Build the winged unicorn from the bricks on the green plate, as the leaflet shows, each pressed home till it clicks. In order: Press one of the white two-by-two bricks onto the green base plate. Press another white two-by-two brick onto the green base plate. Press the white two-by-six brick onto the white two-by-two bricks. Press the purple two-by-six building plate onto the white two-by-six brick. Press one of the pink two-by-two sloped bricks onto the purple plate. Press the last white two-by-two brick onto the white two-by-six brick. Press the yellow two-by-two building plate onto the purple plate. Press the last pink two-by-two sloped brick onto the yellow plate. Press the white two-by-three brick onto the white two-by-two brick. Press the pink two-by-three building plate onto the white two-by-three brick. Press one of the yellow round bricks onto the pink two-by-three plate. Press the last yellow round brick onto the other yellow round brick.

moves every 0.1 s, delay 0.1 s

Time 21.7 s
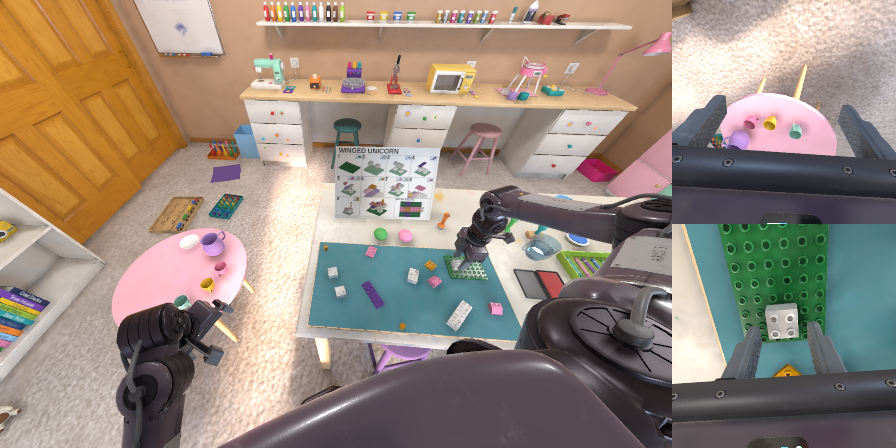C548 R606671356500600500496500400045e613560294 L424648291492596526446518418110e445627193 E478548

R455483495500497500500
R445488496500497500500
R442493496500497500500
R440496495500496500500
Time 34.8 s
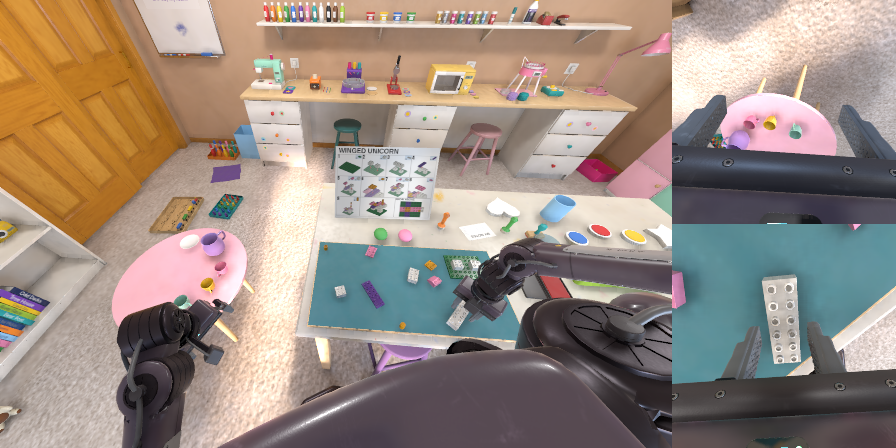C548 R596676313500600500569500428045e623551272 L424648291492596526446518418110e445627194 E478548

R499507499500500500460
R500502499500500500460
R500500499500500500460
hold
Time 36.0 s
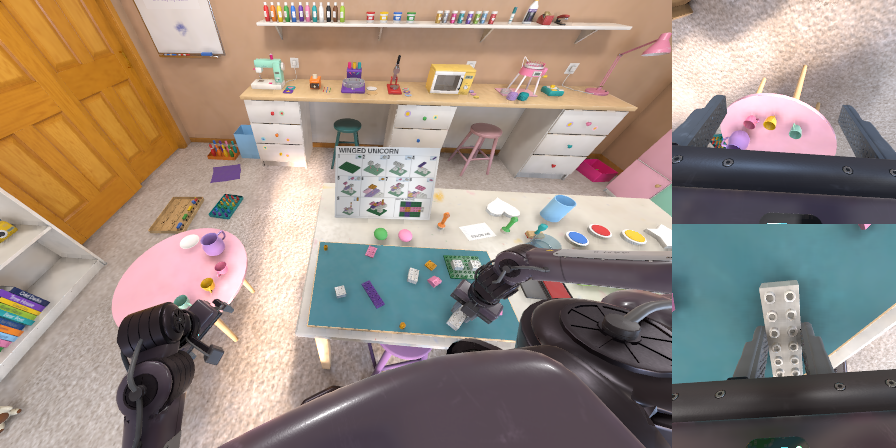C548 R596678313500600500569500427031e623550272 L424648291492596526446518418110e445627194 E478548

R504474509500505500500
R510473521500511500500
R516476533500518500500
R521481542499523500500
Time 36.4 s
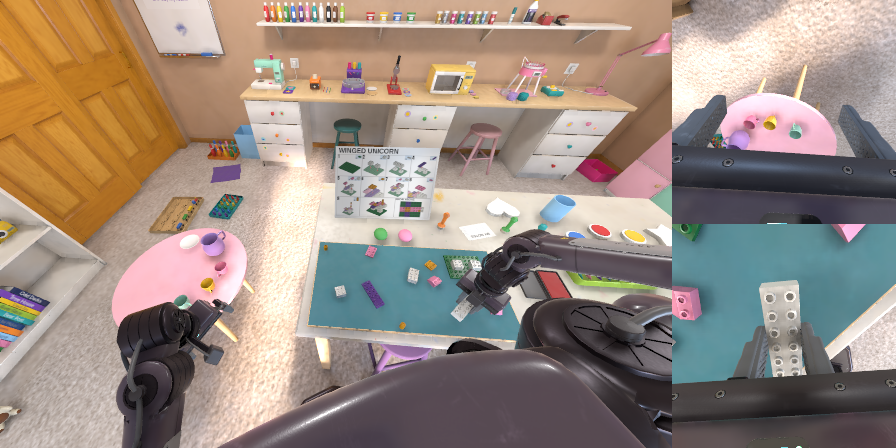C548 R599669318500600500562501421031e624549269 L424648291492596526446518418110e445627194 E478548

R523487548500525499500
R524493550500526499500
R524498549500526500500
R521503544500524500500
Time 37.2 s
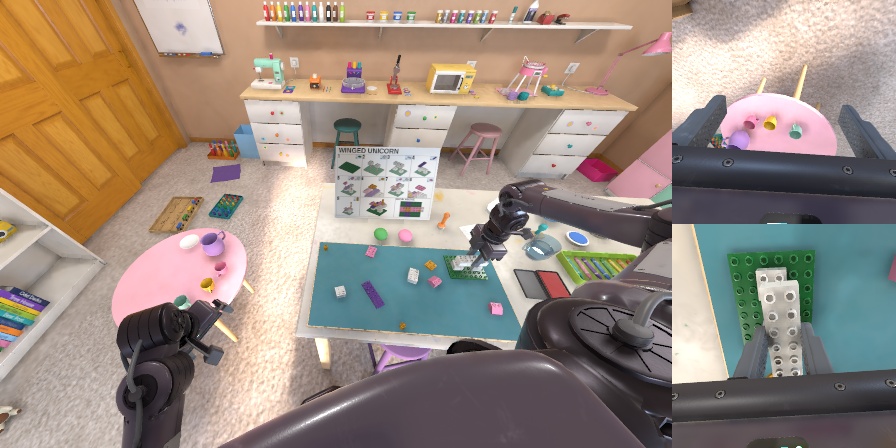C548 R617667354499600500499500400031e615559291 L424648291492596526446518418110e445627193 E478548

R501507501
R500502499500500500500
hold
hold
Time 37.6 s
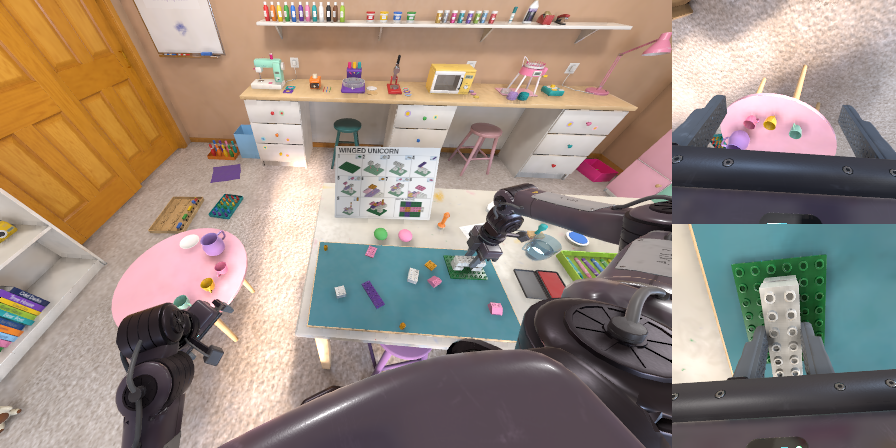C548 R618671356500600500495500400031e613561294 L424648291492596526446518418110e445627193 E478548

hold
R500499498
R500500498500499500500
R500501498
R499501499
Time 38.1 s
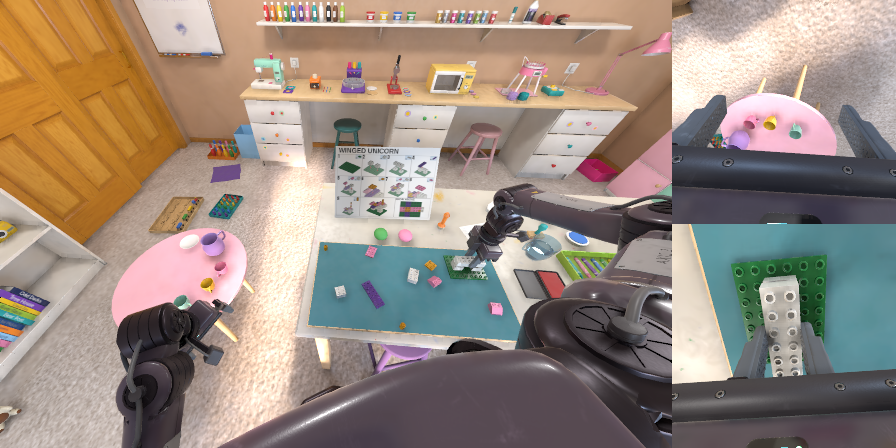C548 R618671356500600500496500400031e613561294 L424648291492596526446518418110e445627193 E478548

R499501499
R500501499
hold
R500500498
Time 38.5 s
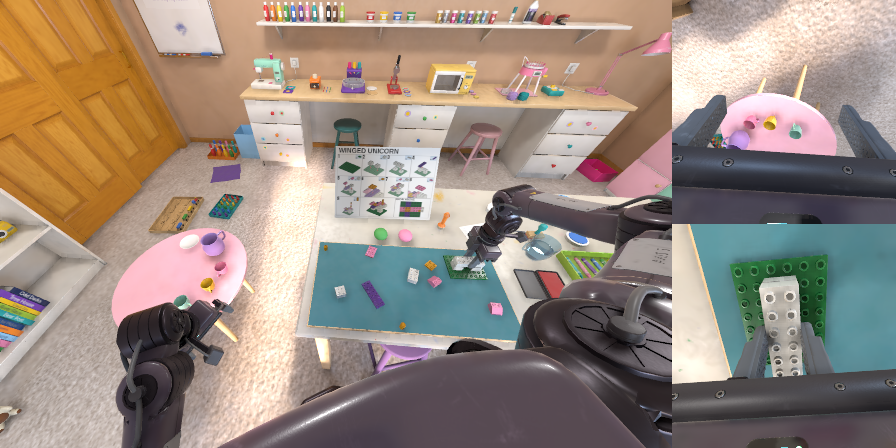C548 R618672356500600500496500400031e613561294 L424648291492596526446518418110e445627193 E478548

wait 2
R500503498
R500506498e496500506
R500508498
R500510498
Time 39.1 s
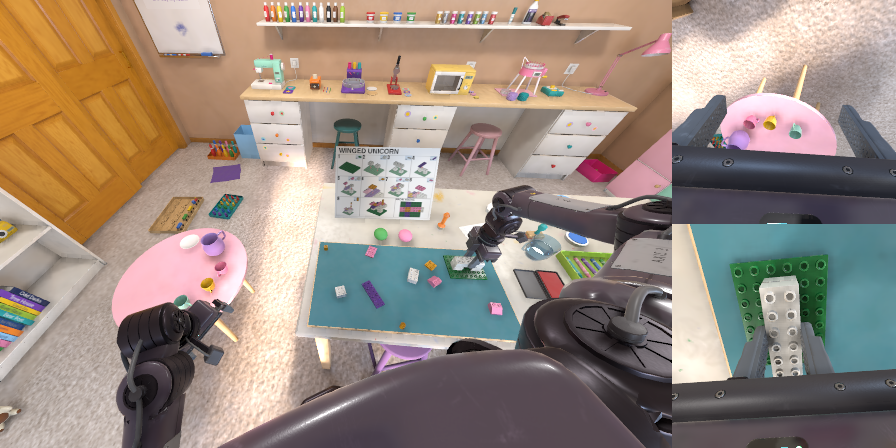C548 R618673357500600500496500400031e613561296 L424648291493596527446519418110e446627194 E478548

R500511498
R500508498
R500504498
R500501498
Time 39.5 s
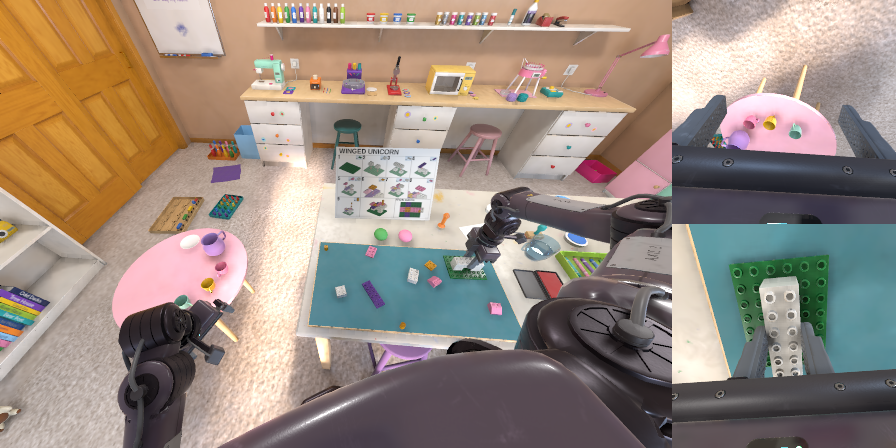C548 R618674357500600500496500400031e613561296 L425648291493596526446518418110e446627194 E478548

R500500498
hold
hold
R499500498500500500514
hold
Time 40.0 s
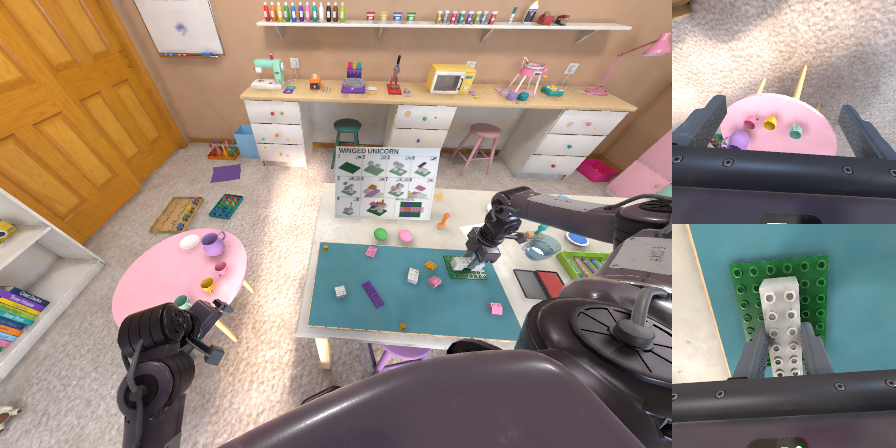C548 R618674356500600500496500400031e613561295 L424648291492596526446518418110e445627193 E478548

hold
hold
hold
hold
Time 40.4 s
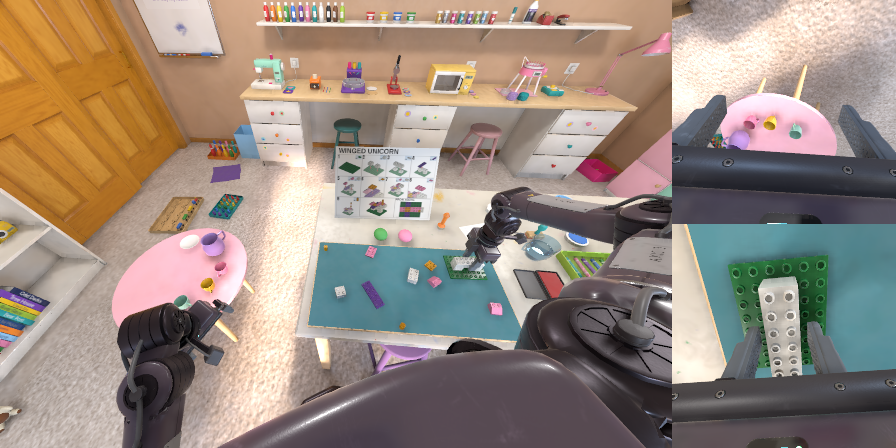C548 R618674356500600500496500400045e613561295 L424648291492596526446518418110e445627193 E478548

R500498499
R500492499
R499484499500501500490
R493476497500503500500
R485473494500506500500
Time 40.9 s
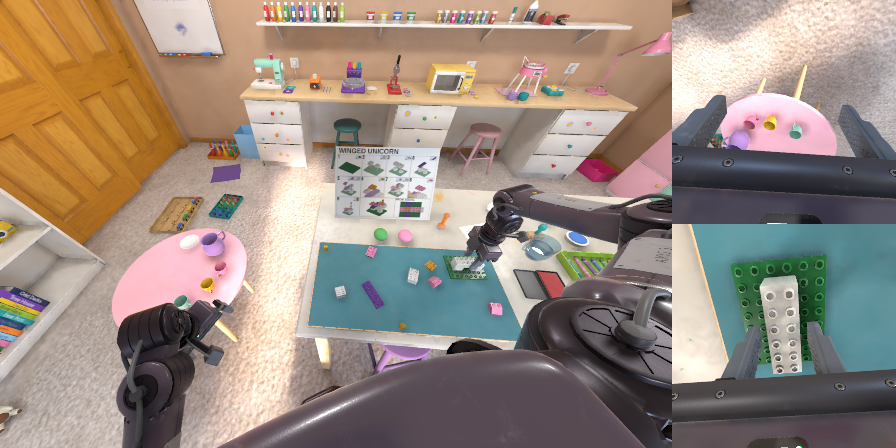C548 R618671356500600500496500400045e613560294 L424648291492596526446518418110e445627193 E478548

R469477489500513500500
R453484485500519500500
R443491483500523500500
R439497482500525500500
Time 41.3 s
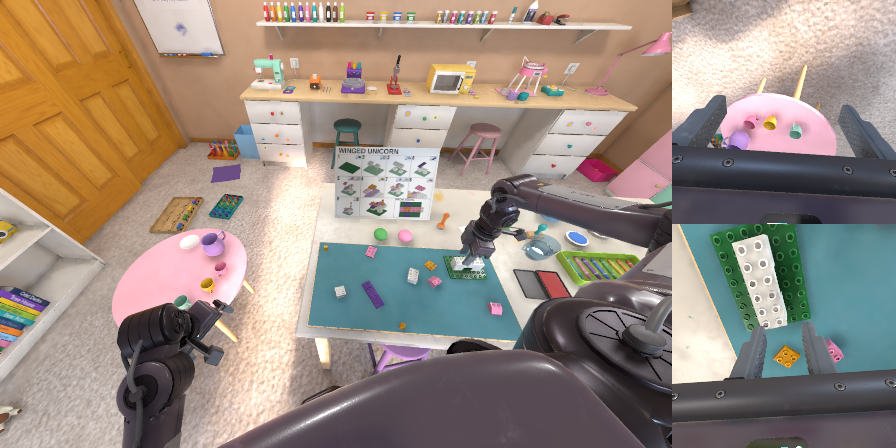C548 R602661352500600500473500404035e617556288 L424648291492596526446518418110e445627193 E478548

R439501481500526500500
R439502481500525500500
R438504481499524501500
R438506480499523501500
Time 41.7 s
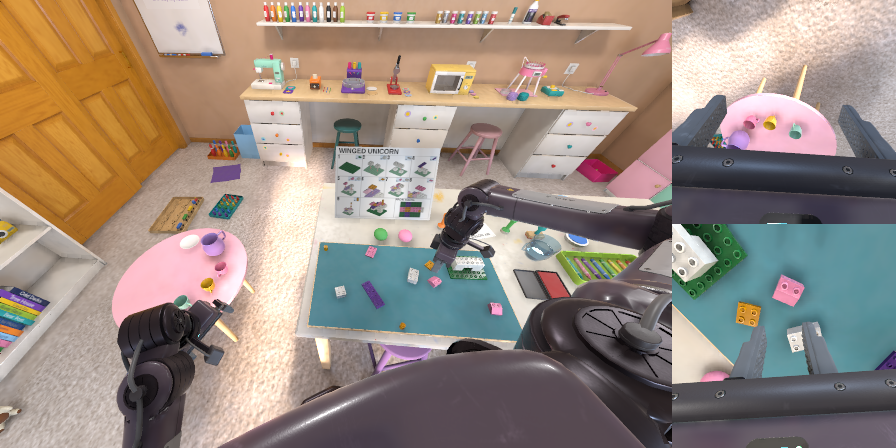C548 R575662344500600500440501420035e614559293 L424648291492596526446518418110e445627193 E478548

R439507480500522500500e481509527
R440508481500521500500e476510530
R445509484500518500500e474513529
R451510484500515500500e473514526
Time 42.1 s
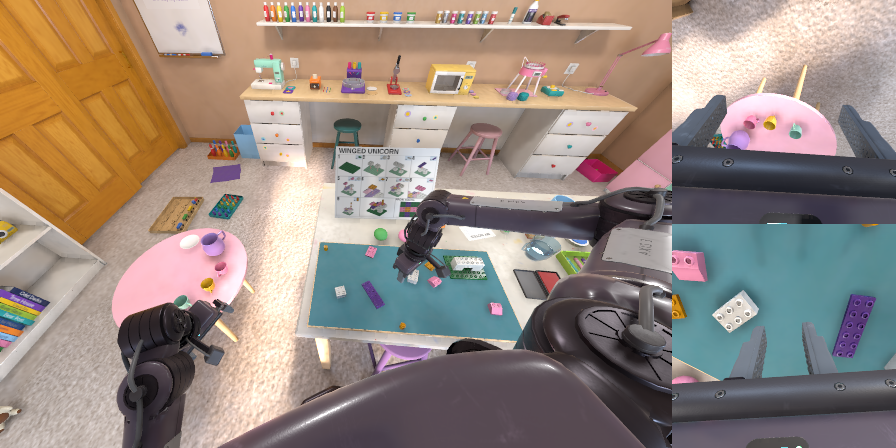C548 R549665336500600500418500443035e605564305 L424648291492596526446518418110e445627193 E478548

R460509487500510500500
R469508489500506501500
R480507492500504501500
R489504496
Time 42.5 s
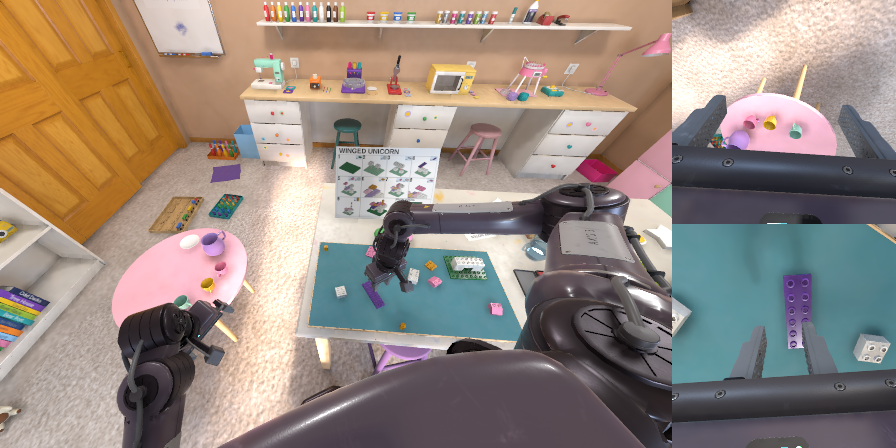C548 R534669331500600500411500454035e597568311 L425648291492596526446518418110e445627193 E478548

R495501498
hold
R499499499
hold
hold
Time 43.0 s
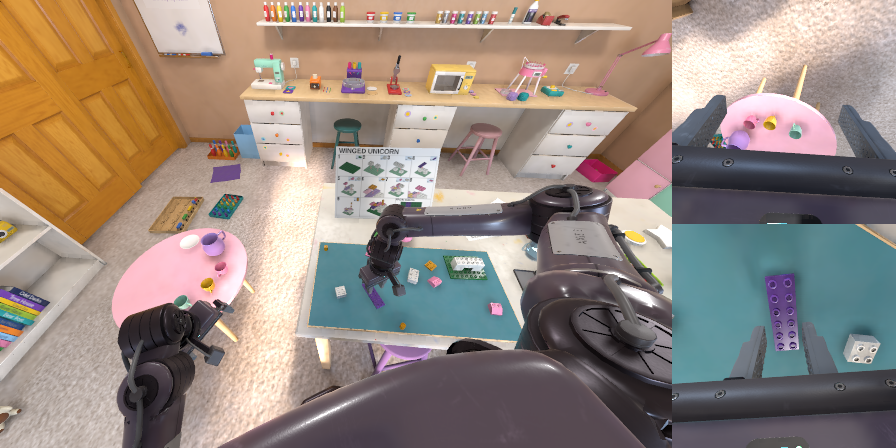C548 R531670330500600500410500456035e595569312 L425648291492596526446518418110e445627193 E478548

hold
R500506499
R500513499
R500519499
R500520499
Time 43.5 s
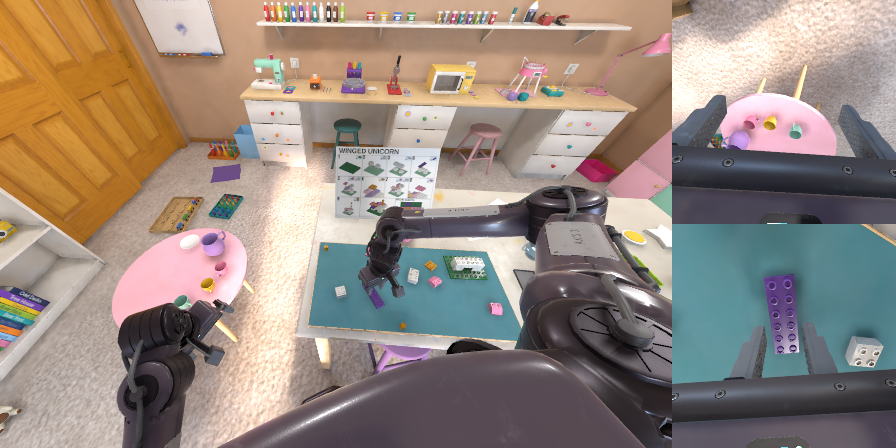C548 R531674330500600500410500456035e594571313 L424648291492596526446518418110e445627193 E478548

R500515499
R499508499501499500466
hold
R500500499500500500500
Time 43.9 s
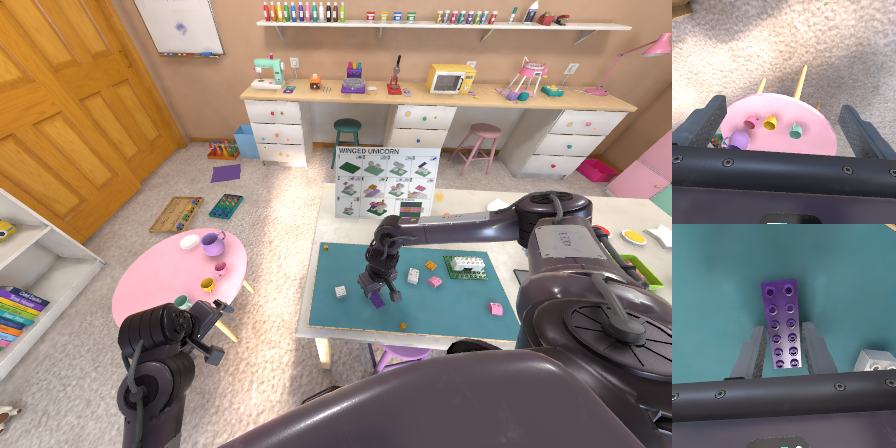C548 R531680330500600500410500455035e593573313 L425648291492596526446518418110e445627193 E478548

hold
hold
R500499499
R500498499
R500493499
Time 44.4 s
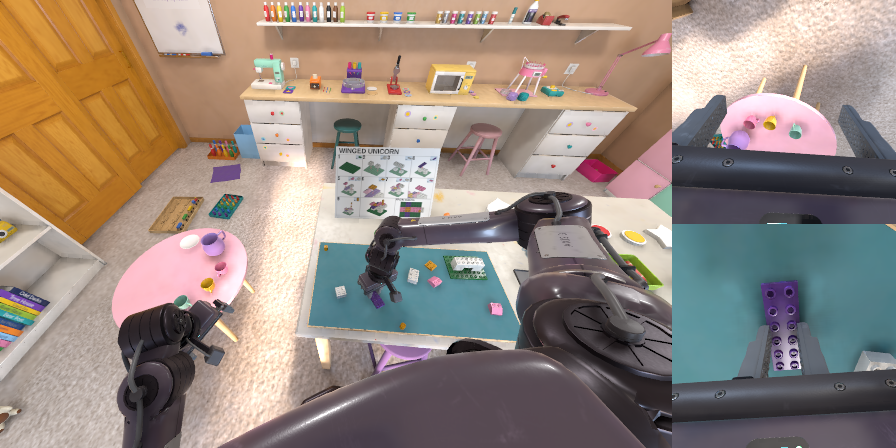C548 R531680330500600500410500455025e593573313 L425648291492596526446518418110e445627193 E478548

R501486499
R506479501500501500500
R515474503500503500500
R529472508500505500500
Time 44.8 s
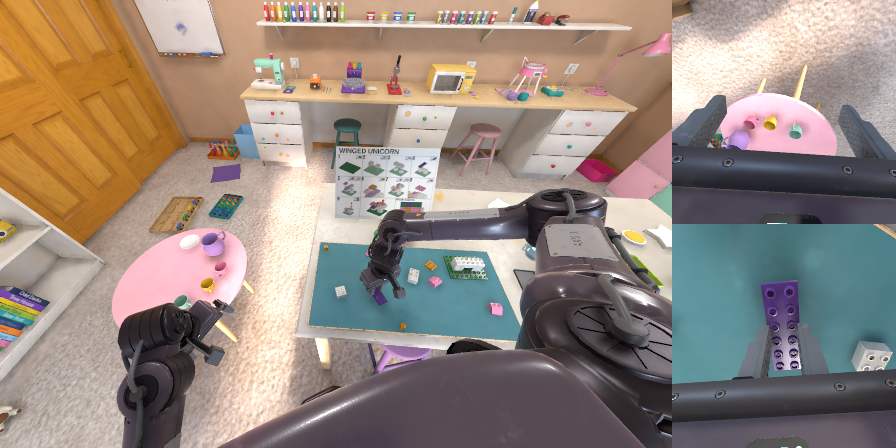C548 R533674331500600500410500456025e595571312 L425648291493596526446518418110e445627193 E478548

R542474512500507500500
R553479516500509500500
R559483518500510499500
R560487518500511499500
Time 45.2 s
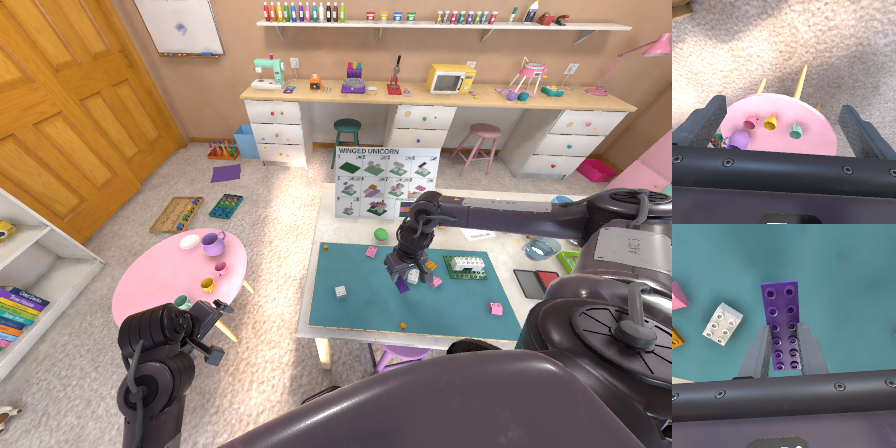C548 R556663338500600500405500469025e610562299 L424648291492596526446518418110e445627193 E478548

R561490518500511500500
R561493519500511500500
R561495519500511499500
R562499518500511499500
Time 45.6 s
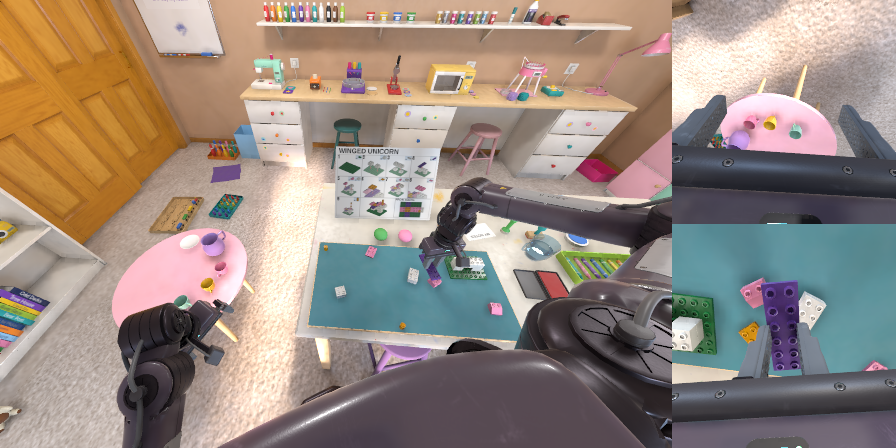C548 R583660347500600500401500486025e616557290 L424648291492596526446518418110e445627193 E478548

R561501518501510500500
R554504516501509500500
R546507513500508499500
R534511510500506499500
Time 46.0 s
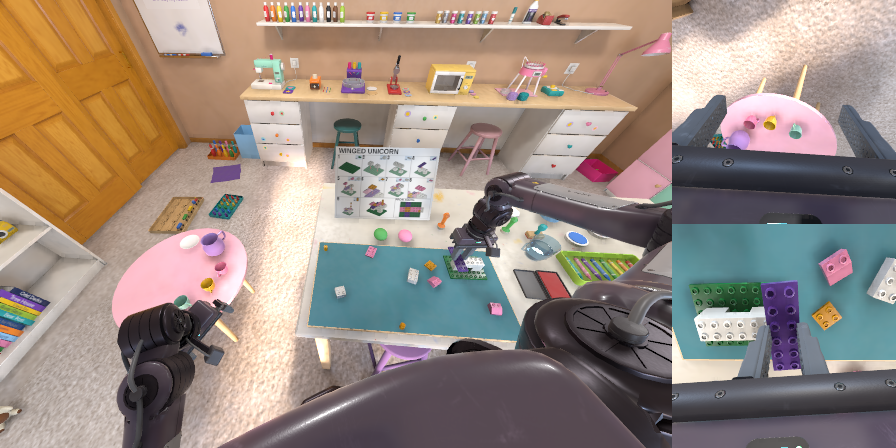C548 R607662355500600500400500500025e616558290 L424648291492596526446518418110e445627193 E478548

R522513506501504499500
R511511502
R503507500500501500500
hold
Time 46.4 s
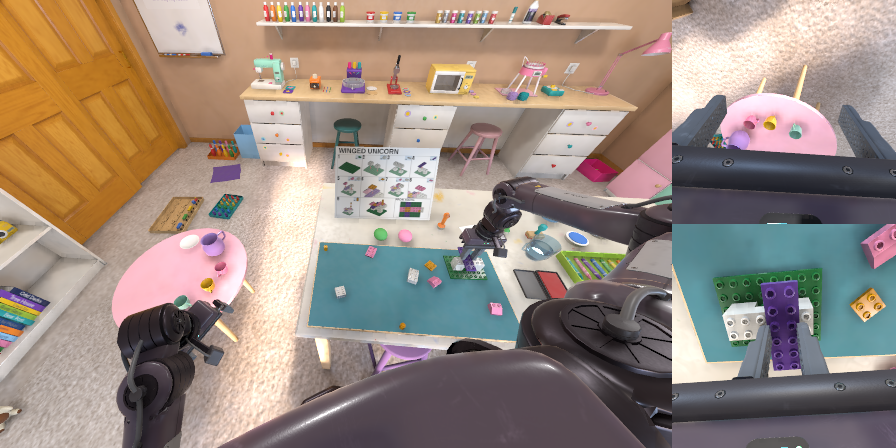C548 R614667356500600500400500504025e615559292 L424648291492596526446518418110e445627193 E478548

R499500499
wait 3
R500500498
hold
R499501499
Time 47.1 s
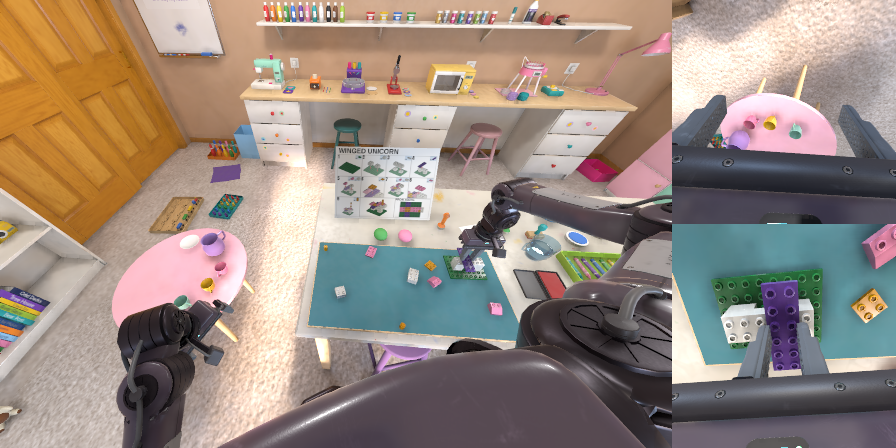C548 R614667356500600500400500504025e614560292 L424648291492596526446518418110e445627193 E478548

R499501499
R499501499
R500500499
hold
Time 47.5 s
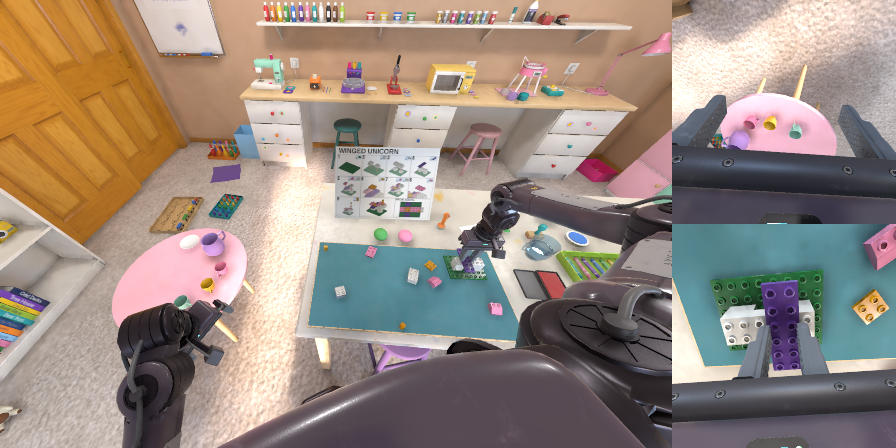C548 R614668356500600500400500504025e614560293 L424648291492596526446518418110e445627193 E478548

hold
R500503499
R500507499
R499510498
R500512498
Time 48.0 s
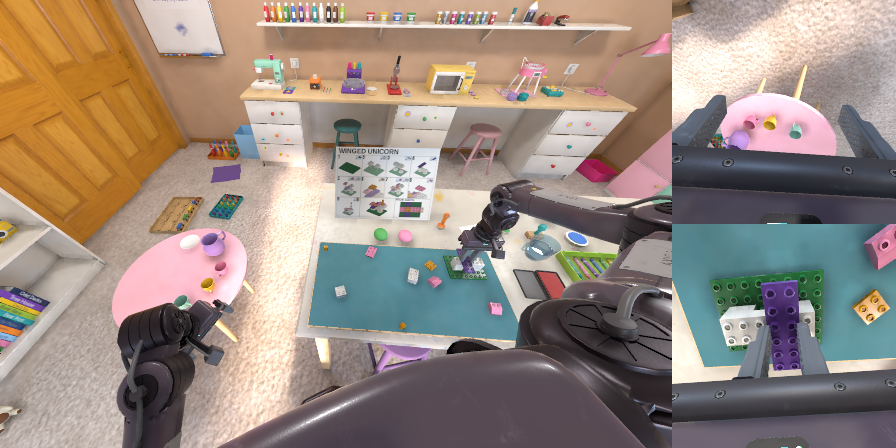C548 R614669357500600500400500504025e614561294 L424648291493596526446518418110e446627194 E478548

R500511498
hold
R500508498
R500506498
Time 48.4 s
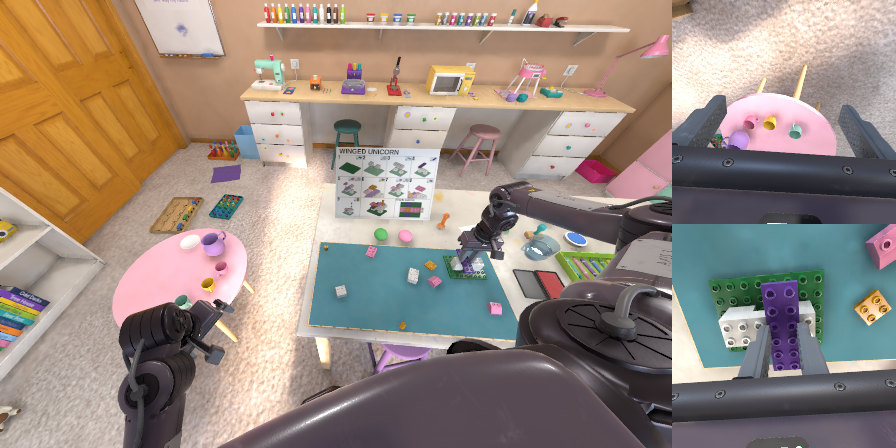C548 R614670358500600500400500504025e614561295 L425648291493596527446519418110e446627195 E478548

R500503498
R500501498
hold
R499500498
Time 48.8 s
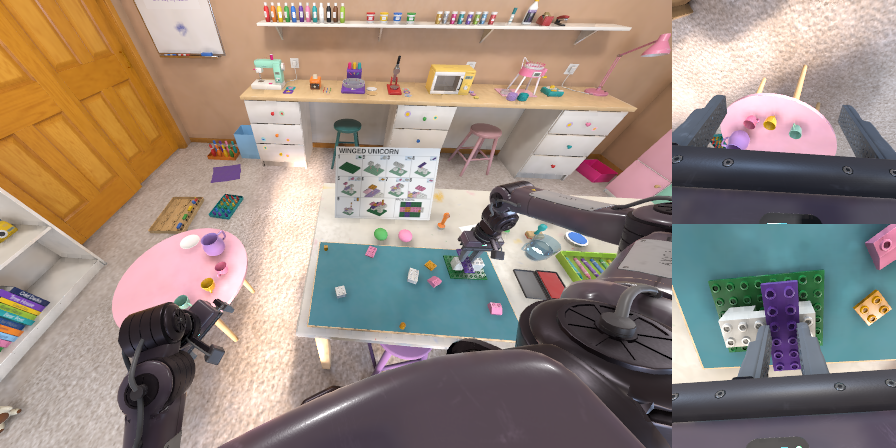C548 R614669357500600500400500504025e614561293 L424648291492596526446518418110e445627194 E478548

hold
hold
R499500498500500500510
hold
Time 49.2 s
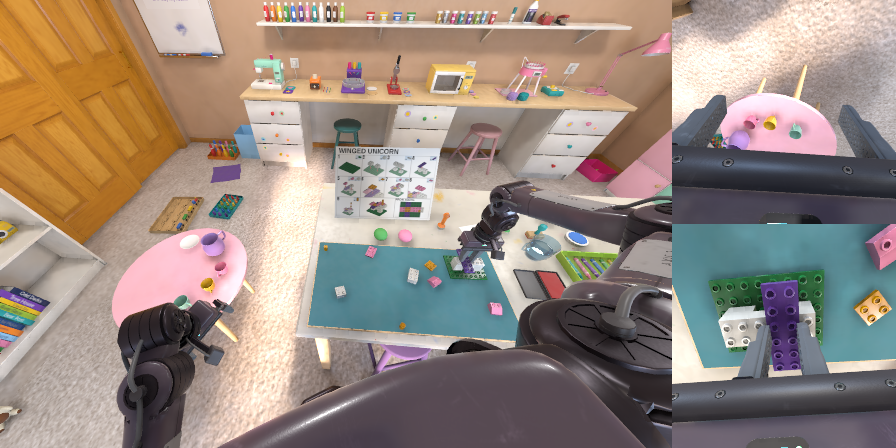C548 R614669357500600500400500504025e614561293 L424648291492596526446518418110e445627193 E478548

hold
hold
hold
hold
R499497499
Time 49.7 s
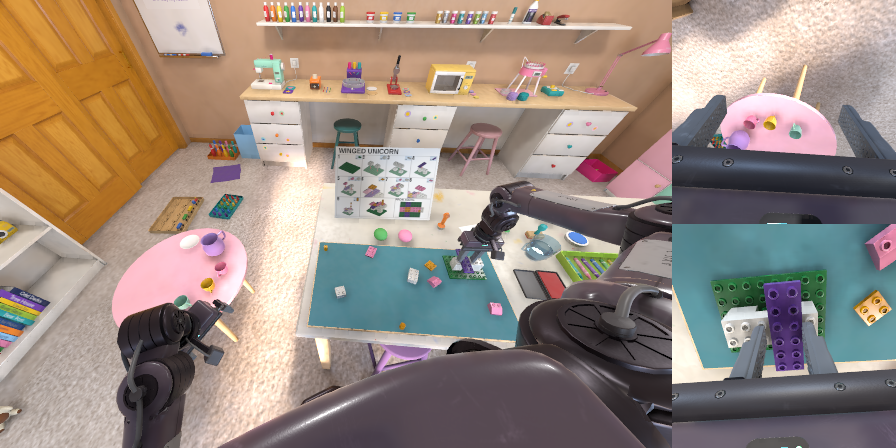C548 R614669357500600500400500504035e614561293 L424648291492596526446518418110e445627193 E478548

R499492499
R495486496500496500509
R486484490500490500500
R475488484500484500500
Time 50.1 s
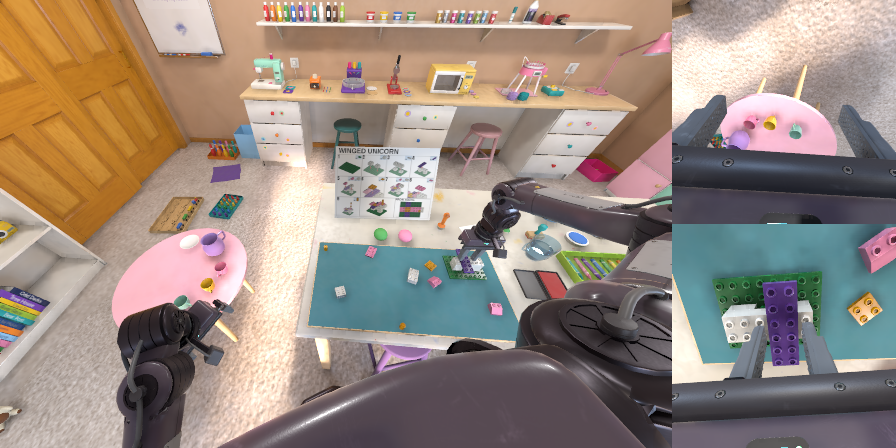C548 R612666355500600500400500500035e615559291 L424648290492596526446518418110e445627193 E478548

R465496478500478500500
R461503476500476500500
R462508477500477500500
R467511480500482500500
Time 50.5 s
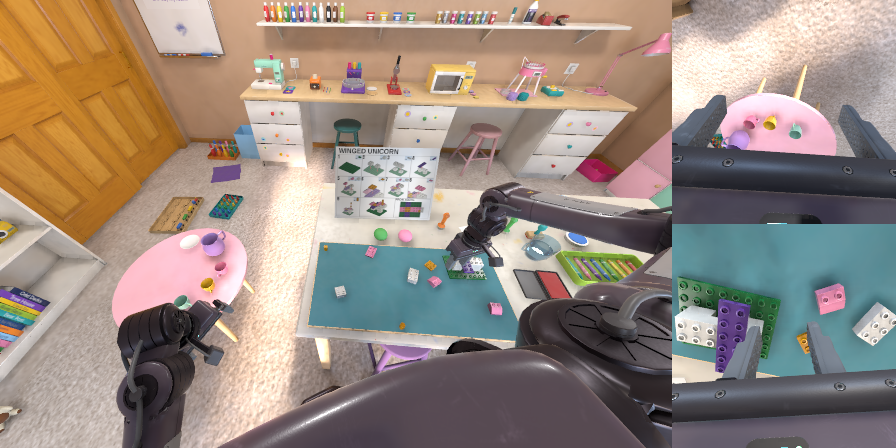C548 R595666346500600500407500464044e618557287 L424648291492596526446518418110e445627193 E478548

R474511484500488500500
R482509488500493500500
R488507492
R494504495500499501500
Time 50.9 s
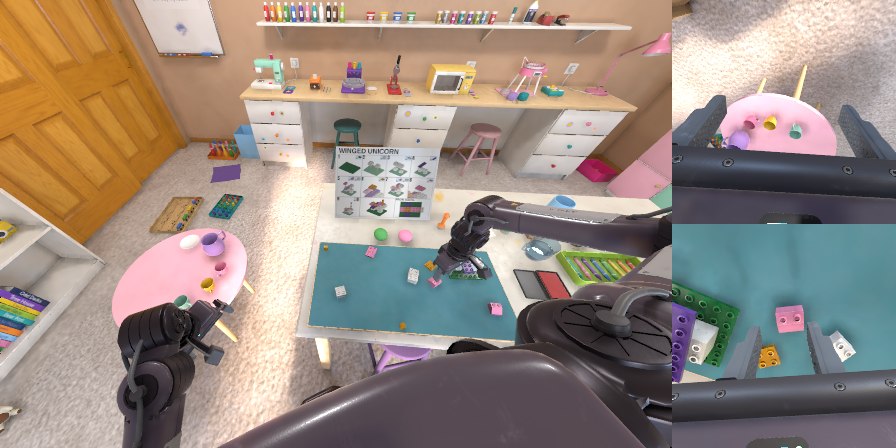C548 R587670341500600500412500452044e617558288 L424648291492596526446518418110e445627193 E478548

hold
hold
hold
R499505500
